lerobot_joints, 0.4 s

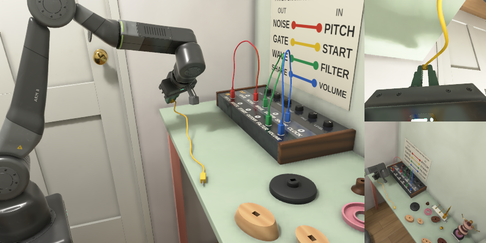R joints 2 35 69 47 83 71, 586 101 82, -2 73 -68, -99 -10 -9, 12. Torso joints 250. Base. Camera 199 -816 401, 39 84 -38, 89 -45 -8
{"j1.pos": 2.0, "j2.pos": 34.5, "j3.pos": 68.7, "j4.pos": 47.3, "j5.pos": 83.3, "j6.pos": 71.2, "grip.pos": 11, "t1.pos": 249.9, "forward.pos": 0.0, "left.pos": 0.0, "turn_left.pos": 0.0}

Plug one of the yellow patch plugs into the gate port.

{"j1.pos": -6.1, "j2.pos": 36.0, "j3.pos": 55.8, "j4.pos": 30.8, "j5.pos": 85.1, "j6.pos": 77.3, "grip.pos": 0, "t1.pos": 249.8, "forward.pos": 0.1, "left.pos": 0.2, "turn_left.pos": 0.0}
